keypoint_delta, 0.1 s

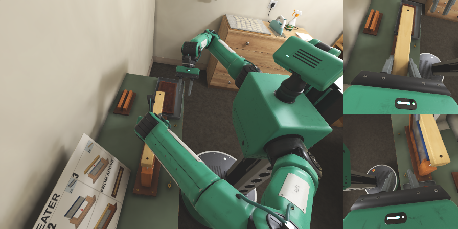R 132 556 656, -6 75 -66, -100 0 9, 39. L -2 568 456, 6 73 68, 100 0 -8, 40. Base. Camera 786, 9 74 67, 99 -12 0

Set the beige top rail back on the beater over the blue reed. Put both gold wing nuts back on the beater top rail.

R500500499500500501500500500 L500508499490500502510500500 B500500500
